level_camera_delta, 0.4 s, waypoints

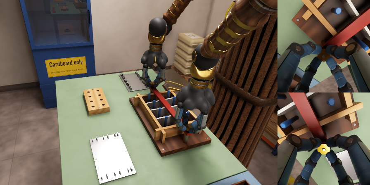R 95 516 914, 0 100 0, -67 0 75, 22, tips 0 -21 178, 21 0 178, 0 21 177, -21 0 178. L 216 516 592, 0 100 0, -39 0 92, 22, tips 0 21 179, 21 1 179, 1 -21 178, -20 0 178. Base. Camera 1475, 3 53 84, 100 -5 0

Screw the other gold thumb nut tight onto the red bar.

R500497500500488500504t500497500i503500500m500503500r497500500 L499497499500487499505t500503500i502500500m500497500r497500500 B500500500
